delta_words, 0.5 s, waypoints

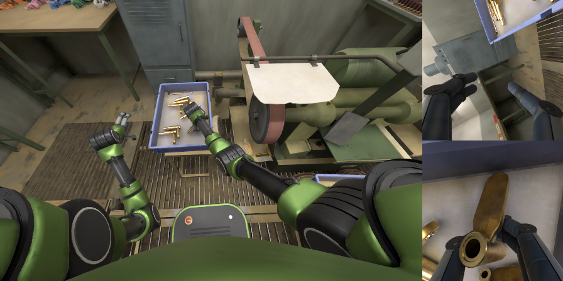R -92 774 572, 3 100 -9, 3 -9 -100, 0, tips 0 -3 143, 12 3 145, -12 3 145. L -448 576 481, -7 27 96, -41 87 -28, 51, tips 0 35 145, 12 -34 147, -12 -34 147. Base. Head -4 58. Camera 1284, 0 85 53, 100 0 0

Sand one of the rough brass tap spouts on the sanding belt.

R down 2 away 2 tipaway 1t500503499i500496498m500497498 L right 0 open 1t500499499i500500499m500500499 B500500500 E495499
